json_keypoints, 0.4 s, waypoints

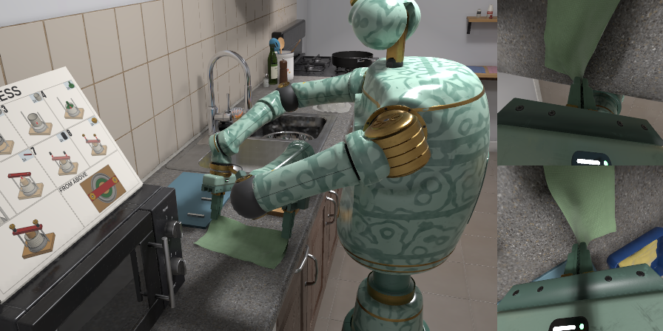R 502 -59 47, 10 30 -95, 30 90 31, 2. L 283 15 48, 11 29 -95, -28 -91 -31, 2. Base. Camera 128 1126 726, 20 -90 -39, -98 -21 -4
{"right": {"points": [489.9, -95.1, 160.6, 498.3, -69.2, 43.2, 505.0, -49.4, 50.1]}, "left": {"points": [269.8, -20.2, 161.6, 279.6, 5.0, 44.1, 285.8, 24.9, 51.0]}, "base": [0.0, 0.0, 0.000]}

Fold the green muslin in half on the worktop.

{"right": {"points": [488.2, -103.3, 150.1, 495.9, -77.6, 32.7, 502.0, -59.5, 38.8]}, "left": {"points": [266.9, -28.7, 151.5, 277.2, -2.9, 34.3, 282.9, 15.3, 40.5]}, "base": [-0.2, 0.1, 0.000]}
